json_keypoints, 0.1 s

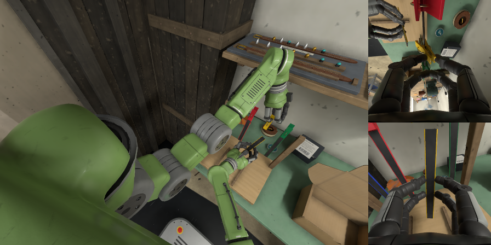R 590 15 151, 95 -22 -22, -26 -95 -17, 16, tips 18 -14 147, 18 18 147, -18 17 146, -18 -16 146. L 663 -15 332, 14 -39 -91, 98 -7 18, 10, tips 18 14 145, 18 -12 144, -18 -5 141, -18 5 141. Base. Camera 102 41 792, 51 40 -76, 61 -79 -1
{"right": {"points": [475.4, 41.0, 177.2, 594.2, 31.7, 154.5, 584.9, -2.5, 148.4], "thumb": [18.4, -14.0, 147.3], "index": [18.4, 18.0, 146.9], "middle": [-18.4, 17.3, 146.2], "ring": [-18.4, -15.6, 146.4]}, "left": {"points": [646.3, 32.2, 441.7, 677.4, -15.6, 335.1, 647.9, -13.6, 329.8], "thumb": [18.5, 13.8, 145.2], "index": [18.4, -12.2, 143.6], "middle": [-18.4, -4.8, 141.3], "ring": [-18.4, 4.9, 141.3]}, "base": [0.0, 0.0, 0.000]}

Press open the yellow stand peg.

{"right": {"points": [493.4, 27.0, 166.1, 613.0, 20.3, 153.4, 609.7, -0.6, 151.4], "thumb": [18.4, -8.6, 144.9], "index": [18.4, 10.6, 144.8], "middle": [-18.4, 12.7, 144.7], "ring": [-18.4, -11.9, 145.1]}, "left": {"points": [646.0, 32.4, 441.2, 673.7, -15.3, 334.2, 654.1, -13.9, 330.4], "thumb": [18.9, -12.8, 129.2], "index": [18.4, 17.9, 126.6], "middle": [-18.4, 21.6, 124.3], "ring": [-18.4, -21.6, 124.3]}, "base": [0.0, -0.1, 0.000]}
